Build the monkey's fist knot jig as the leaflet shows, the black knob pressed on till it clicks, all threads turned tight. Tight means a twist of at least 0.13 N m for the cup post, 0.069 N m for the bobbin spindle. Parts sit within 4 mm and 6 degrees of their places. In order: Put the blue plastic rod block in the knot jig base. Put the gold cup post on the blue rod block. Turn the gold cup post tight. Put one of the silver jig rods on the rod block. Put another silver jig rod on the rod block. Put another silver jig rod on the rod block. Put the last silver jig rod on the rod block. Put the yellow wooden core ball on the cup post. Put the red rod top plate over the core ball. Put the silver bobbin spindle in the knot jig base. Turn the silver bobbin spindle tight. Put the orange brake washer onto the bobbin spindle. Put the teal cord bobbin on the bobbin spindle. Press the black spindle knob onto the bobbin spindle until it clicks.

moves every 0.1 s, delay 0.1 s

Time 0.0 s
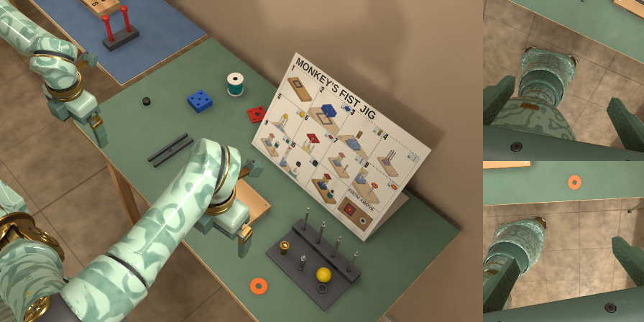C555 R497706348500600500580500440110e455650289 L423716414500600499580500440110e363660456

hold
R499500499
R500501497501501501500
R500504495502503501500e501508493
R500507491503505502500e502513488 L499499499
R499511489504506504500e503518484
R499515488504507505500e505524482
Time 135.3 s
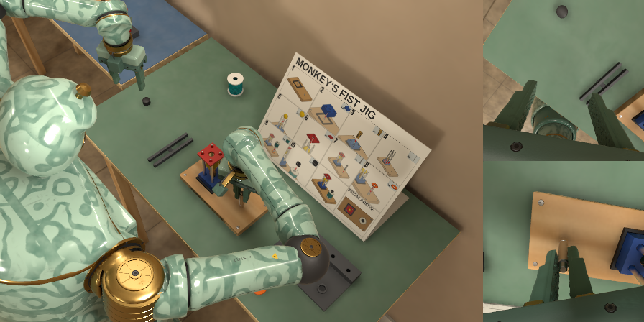C555 R508772408501600500419500558012e539715341 L435743475500600500595500468062e362682482

R499500499500555499500
R499499499499555499500
R499499499499555499500
R499499499500555499500
R499499499500554499500
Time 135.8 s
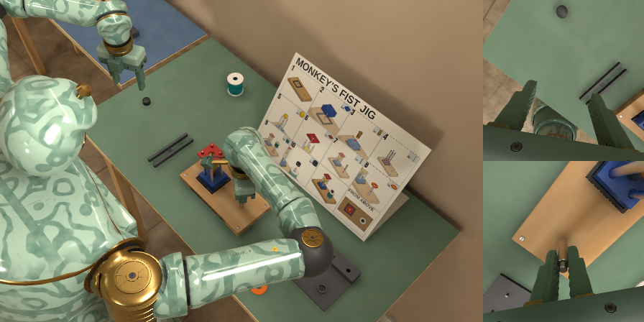C555 R508772407501600501508499600012e539708341 L435743475500600500595500468062e362682482

R499499500499554499500
R499499500499555499500
R499499500499555500500
R499499500500555500500
R499499500500555499500
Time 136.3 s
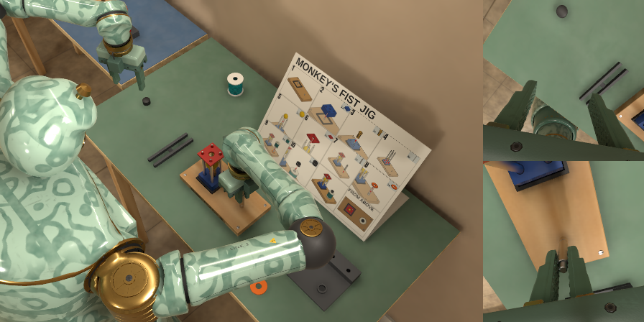C555 R508772407501600500589499545012e539701343 L435743475500600500595500468062e362682482

R499499500500555500500
R499499500500555500500
R499499500500555500500e498491504
R499499500500555500500
R499499500500555500500
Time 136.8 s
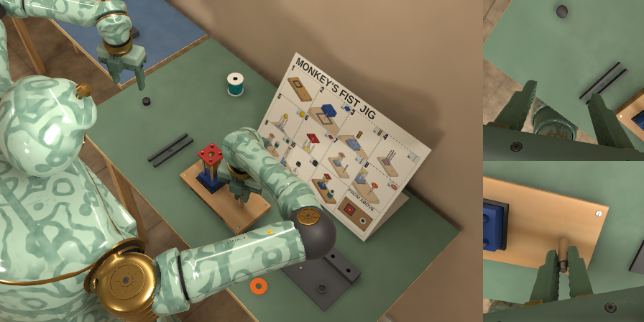C555 R508772407501600500585499447012e538695345 L435743475500600500595500468062e362682482

R500499500500554500500
R500499500500552500500
R500499500500544499500
R500499500500532499500
R500499500500517500500
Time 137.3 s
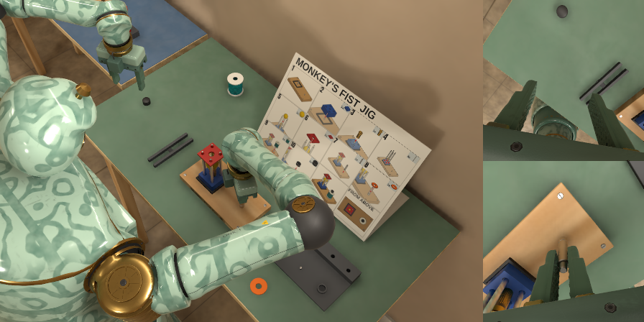C555 R508773407501600500516500401012e537689346 L435743475500600500595500468062e362682482

hold
hold
R500499500500500500513
hold
hold
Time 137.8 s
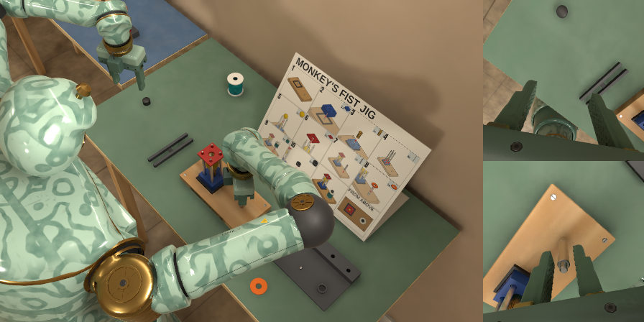C555 R508772407501600500511500401025e537688346 L435743475500600500595500468062e362682482

hold
R500500499500498500500
R499500499500488500500
R499500500500476500500
R500500500500462500500
R501499499500451500500
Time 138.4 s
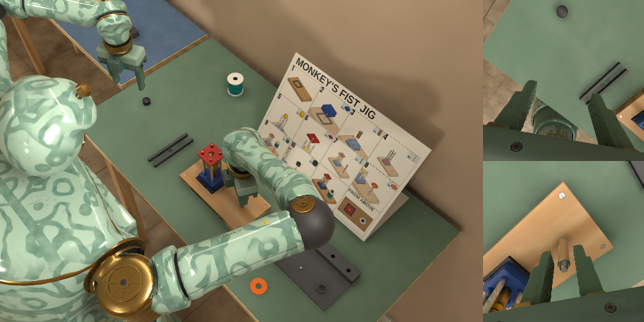C555 R508772407501600500543500410025e537691346 L435743475500600500595500468062e362682482

R500499499500446500500
R499500500500445500500
R499500500500445500500
R500500500500446500500
R500500500500446500500
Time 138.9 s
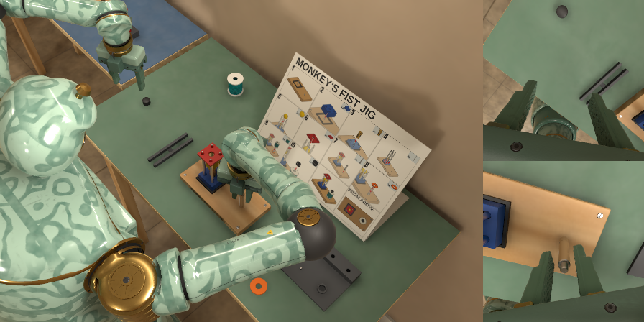C555 R508772407501600500599499489025e539698344 L435743475500600500595500468062e362682482

R500500499500445500500
R500500499500445500500
R500499500500445500500
R500499500500445500500
R499500500499445500500
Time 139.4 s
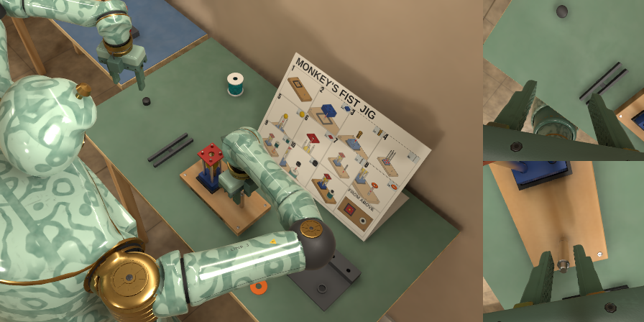C555 R508772407501600500561499580025e539704342 L435743475500600500595500468062e362682482

R499500500499445500500
R500500500500445501500
R500500499500446501500
R500500499500446501500
R499499500500445501500
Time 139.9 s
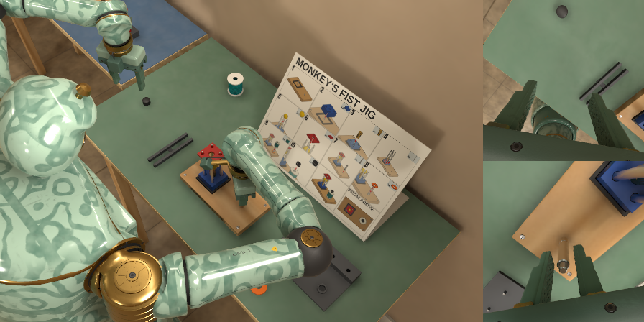C555 R508772408501600499464501593025e539711342 L435743475500600500595500468062e362682482

R499500500500445500500
R500500500500445500500
R500500500500445501500
R500500500500445501500
R499500499500445501500
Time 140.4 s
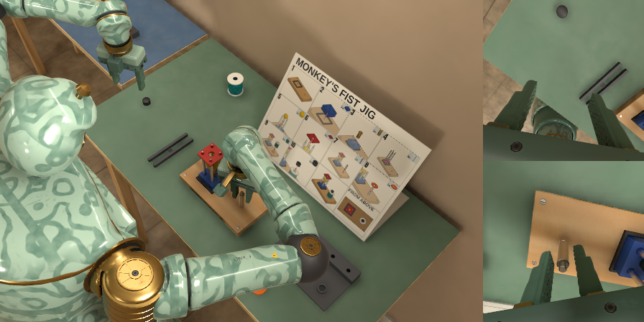C555 R508772408501600499401501517025e538717341 L435743475500600500595500468062e362682482

R499499500500445501500
R499500500500447501500
R500500500500457501500
R500500499500469500475
R500500499500483500500
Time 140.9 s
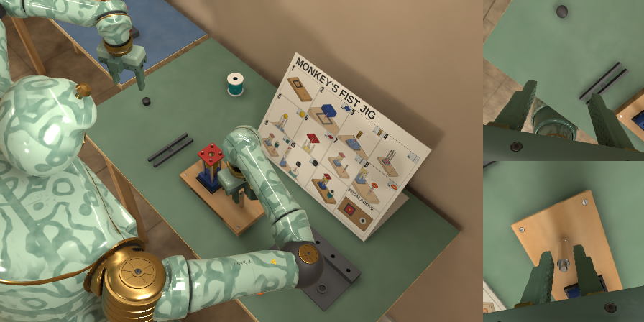C555 R508772408501600500422501437012e537723341 L435743475500600500595500468062e362682482

hold
hold
R500500500500502500500
R500500500500512500500
R500500499500524500500
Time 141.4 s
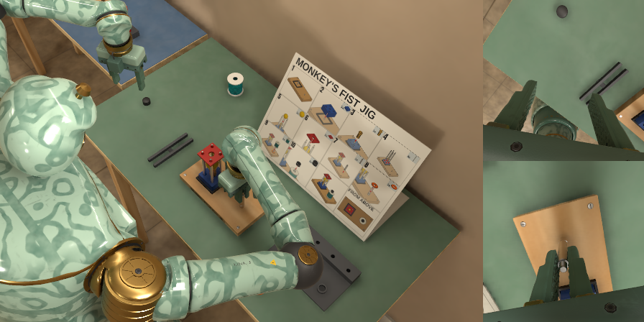C555 R508772408501600500421501439012e537722341 L435743475500600500595500468062e362682482

R500500499500538500500
R500500499500549499500e502492500
R500500499500554499500
R500500499500555499500
R499500499500555499500
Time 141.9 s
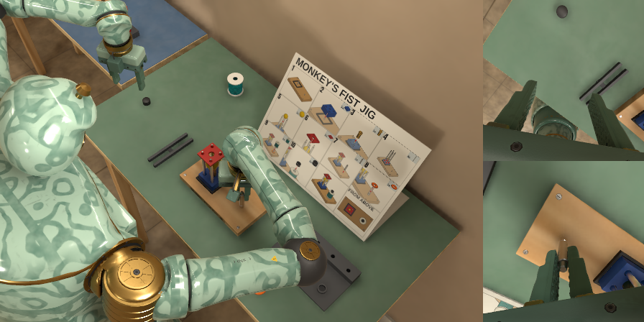C555 R508772408501600500402501521012e538717341 L435743475500600500595500468062e362682482

R499500499500554499500
R499500499500554499500
R499500499500555499500
R499499499500555499500
R499499499499555499500
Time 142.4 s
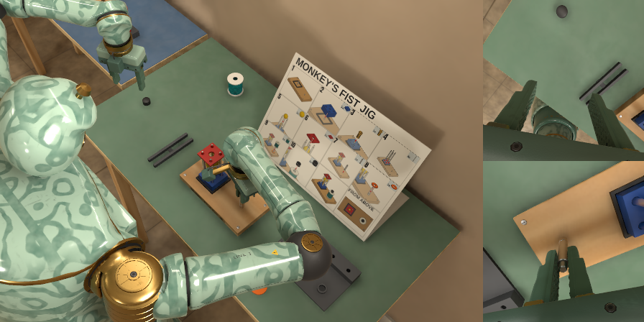C555 R508772408501600501467500595012e539711341 L435743475500600500595500468062e362682482

R499499499499555499500
R499499500499555499500
R499499500499555499500
R499499500500555499500
R499499500500554499500
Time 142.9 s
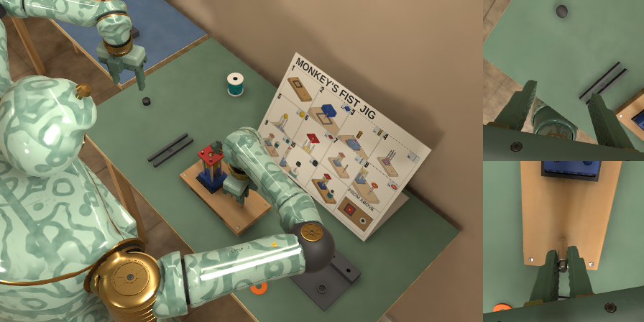C555 R508772407501600500564499577012e539704342 L435743475500600500595500468062e362682482

R499499500500554500500
R499499500500555500500
R499499501500555500500
R499499501500555500500
R499499501500555499500
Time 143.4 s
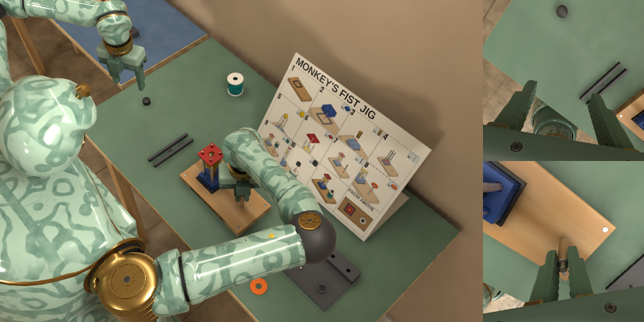C555 R508773407501600500599499485012e539697344 L435743475500600500595500468062e362682482

R499499501500555499500
R499499501500555500500
R500499501500555500500e498490503
R500499501500553500500
R500499500500543499500
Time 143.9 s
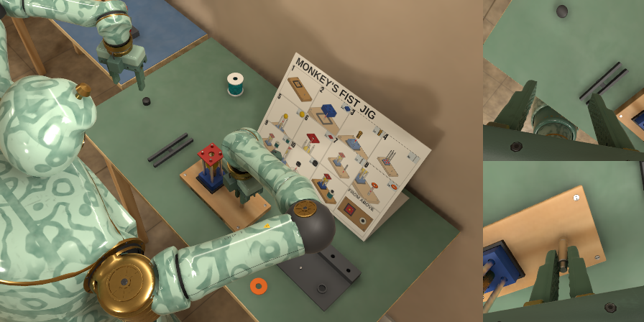C555 R508773407501600500540500408012e537691346 L435743475500600500595500469062e362682482

R500499500500531499500
R500499500500517500500
hold
hold
R500499500500500499513
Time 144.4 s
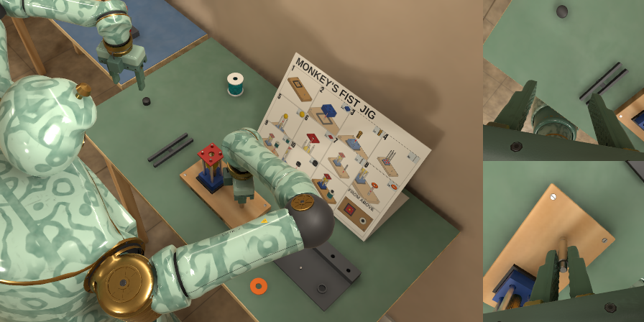C555 R508773407501600500511500401012e537689347 L435743475500600500595500469062e362682482

hold
R500499500500500500500
hold
R500500500500498500500
R499500499500488500500
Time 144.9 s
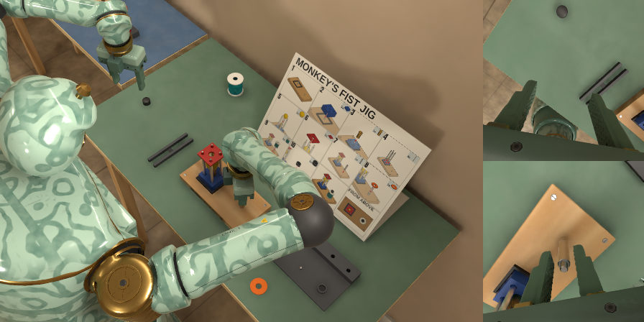C555 R508773407501600500512500401025e537689347 L435743475500600500595500468062e362682482

R499500499500476500500
R500500499500462500500
R500500500500451500500
R500500500500447500500
R500499500500446500500
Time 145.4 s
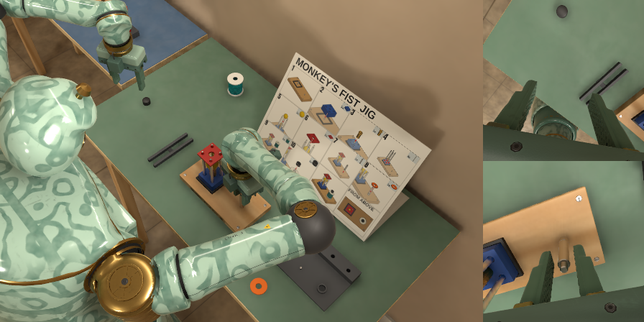C555 R508773407501600500575499434025e538694345 L435743475500600500595500468062e362682482

R500499499499445500500
R500500499499445500500
R500500500500445501500
R500500500500445501500
R500500500500445500500
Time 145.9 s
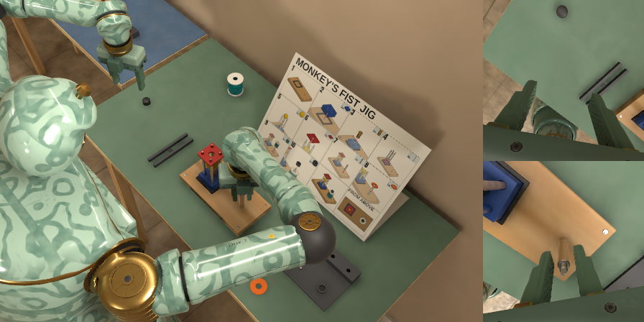C555 R508772407501600500595499530025e539701343 L435743475500600500595500468062e362682482

R500500500500445500500
R500500500500445500500
R500500499500446500500
R499500499500446500500
R499500500500445501500
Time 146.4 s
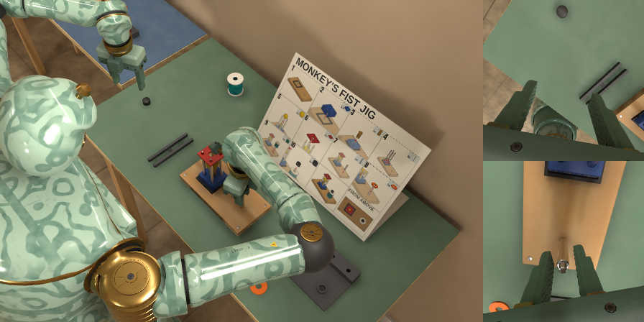C555 R508772407501600500524500597025e539707342 L435743475500600500595500468062e362682482

R500500500500445501500
R500500500500445500500
R500499500500445500500
R499499500500445501500
R499500499500445501500
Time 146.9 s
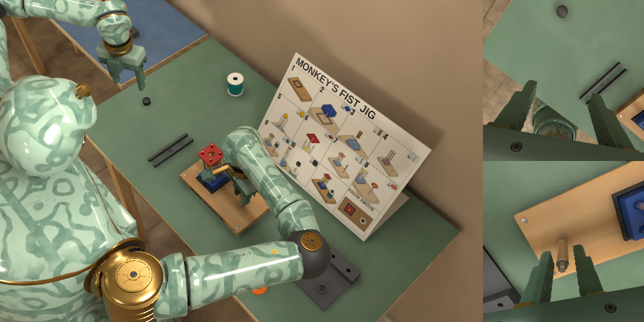C555 R508772408501600500429501571025e539714341 L435743475500600500595500468062e362682482

R500500499500445500500
R500500500500445500500
R499500500500445501500
R499500500500446501500
R500500500500447501500
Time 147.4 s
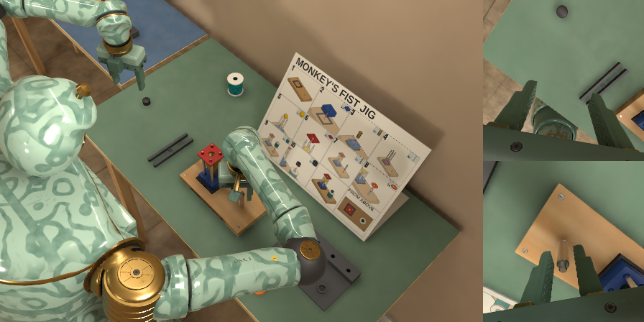C555 R508772408501600500403501476025e537720341 L435743475500600500595500468062e362682482

R500500500500456501500
R500500499500469500475
R500500499500484500500
R500499500
R500499500500499500500
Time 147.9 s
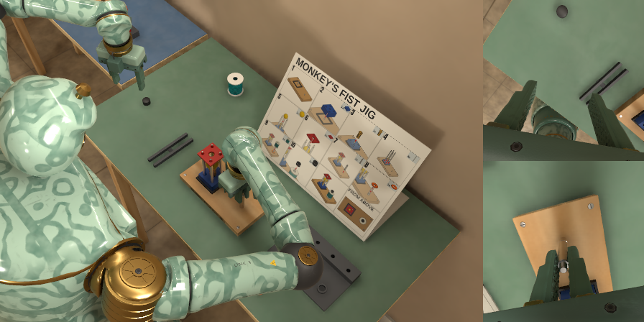C555 R508772408501600500425501433012e536723341 L435743475500600500595500468062e362682482

R500499500500502500500
R500499500500512500500
R500499500500524500500
R500499500500538499500e502494500
R500499500500549499500
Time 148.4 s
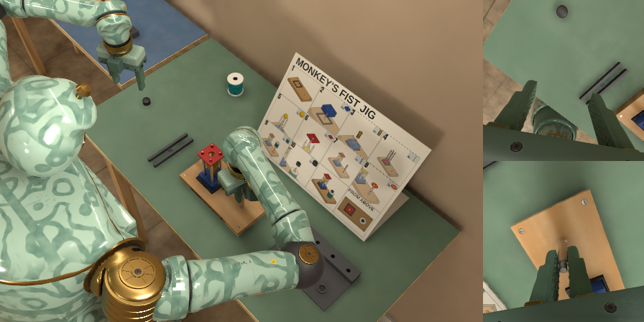C555 R508772408501600500408501462012e537721341 L435743475500600500595500468062e362682482

R500499500500554499500
R500499499500555499500
R500499499500554499500
R500499499500554499500
R499499499500555499500
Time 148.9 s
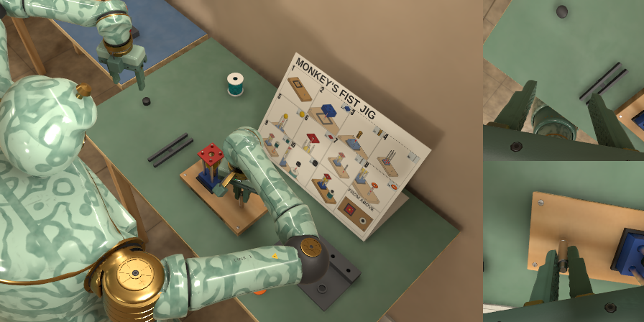C555 R508773408501600500419500558012e538715341 L435743475500600500595500468062e362682482

R499499500500555499500
R499499500500555499500
R499499500499555499500
R499499500499555499500
R499499500499555499500
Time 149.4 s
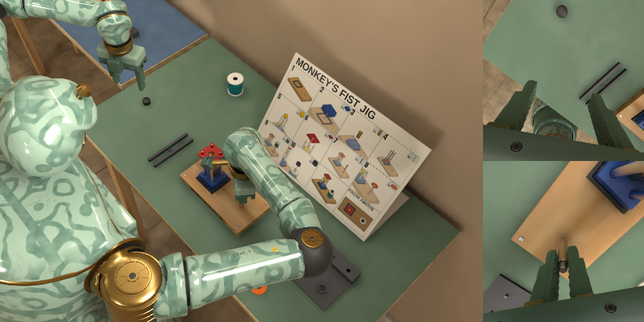C555 R508773407501600500508500600012e539708342 L435743475500600500595500468062e362682482

R499499500500555499500
R499499500500555499500
R499499500499554499500
R499499500499554500500
R499499500500555500500
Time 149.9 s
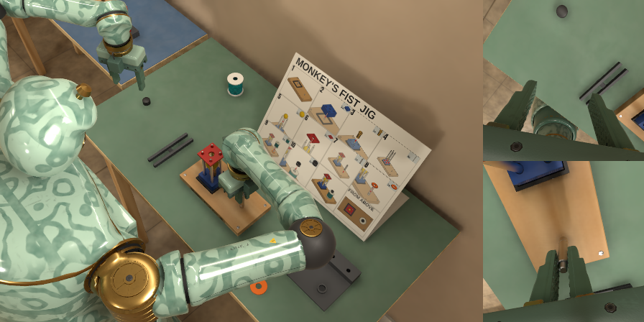C555 R508773407501600500589499545012e539701343 L435743475500600500595500468062e362682482

R499499501500555500500e499491503
R499499501500555500500
R499499501500555499500
R499499501500555499500
R500499501500555500500
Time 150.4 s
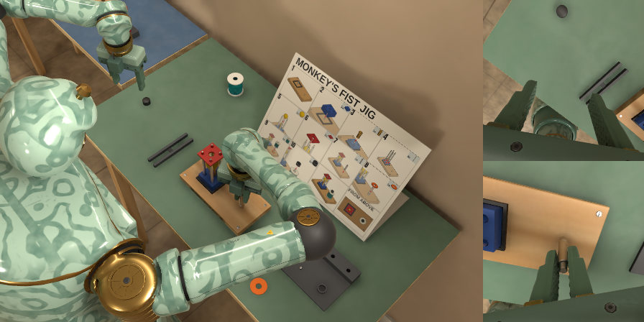C555 R508773407501600500585499447012e538695345 L435743475500600500595500468062e362682482

R500499501500555500500
R500499501500553499500
R500499500500543499500
R500499500500531499500
R500499500500517499500
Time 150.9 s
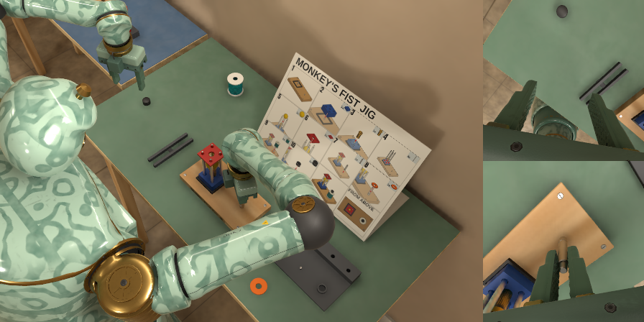C555 R508773407501600500516500401012e537689347 L435743475500600500595500469062e362682482

hold
hold
R500499500500500500513
hold
hold
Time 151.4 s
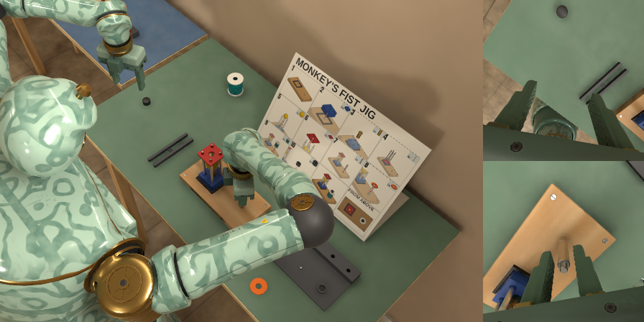C555 R508773407501600500511500401025e537689347 L435743475500600500595500468062e362682482

hold
R500500500500498499500
R499499500500489499500
R499499500500476500500
R500500499500462501500
R501500499500451500500
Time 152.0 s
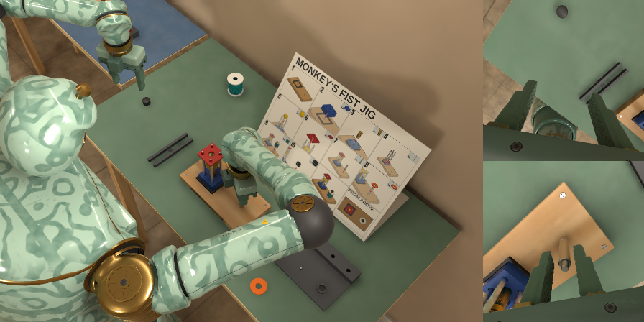C555 R508773407501600500543499410025e537691346 L435743475500600500595500468062e362682482

R500500499500446500500
R499500500500445500500
R499500500500445500500
R500500499500446500500
R500499499499446500500
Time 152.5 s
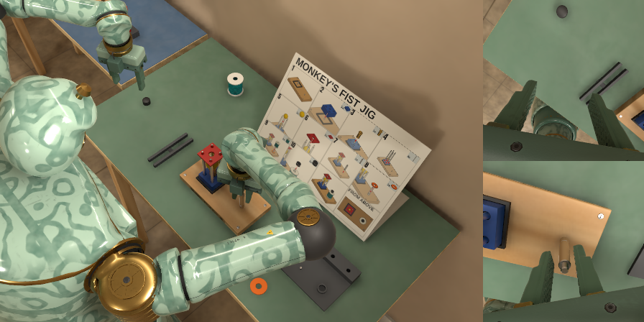C555 R508773407501600500599499489025e539698344 L435743475500600500595500468062e362682482

R500499500499445500500
R500500500500445501500
R500500500500445501500
R500500499500445500500
R499500500500445500500
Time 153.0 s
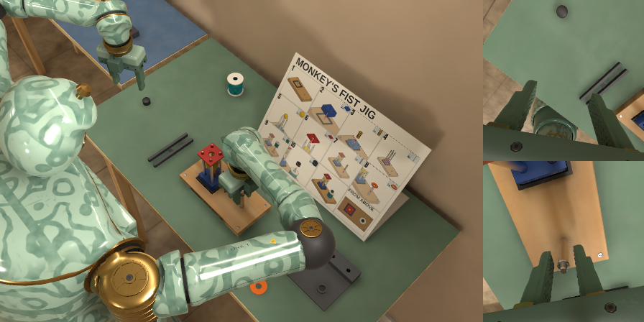C555 R508773407501600500561500580025e539705343 L435743475500600500595500468062e362682482

R499500500500445500500
R500499500500445501500
R500500499500445501500
R500500499500445500500
R500500500500446500500
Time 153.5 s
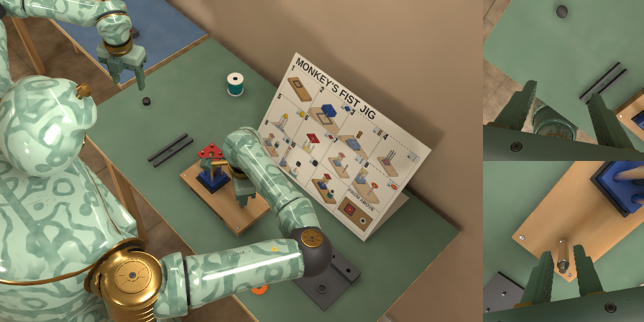C555 R508773407501600500463501593025e539711342 L435743475500600500595500468062e362682482

R500500500500446501500
R499500500500445501500
R499499500500445501500
R499499500500445501500
R500500500500445501500
